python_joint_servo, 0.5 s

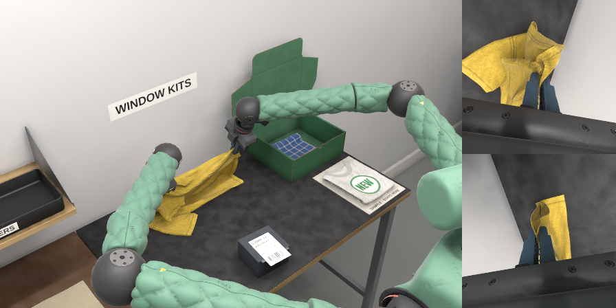R joints 102 30 -102 85 83 -73 -33, 954 -91 154, 34 1 -94, -94 -1 -34, 4. L joints 104 42 -107 92 78 -65 -35, 953 241 146, 46 1 -89, 89 1 46, 5. Torso joints 556. Base. Camera -201 833 1223, 63 -50 -59, -63 -78 -2
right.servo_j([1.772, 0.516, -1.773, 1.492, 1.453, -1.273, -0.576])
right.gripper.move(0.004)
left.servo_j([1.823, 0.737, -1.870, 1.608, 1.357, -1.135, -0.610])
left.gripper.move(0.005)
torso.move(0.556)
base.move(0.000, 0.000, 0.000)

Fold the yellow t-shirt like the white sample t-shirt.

right.servo_j([1.780, 0.521, -1.791, 1.512, 1.422, -1.245, -0.551])
right.gripper.move(0.000)
left.servo_j([1.819, 0.748, -1.876, 1.634, 1.291, -1.103, -0.573])
left.gripper.move(0.000)
torso.move(0.557)
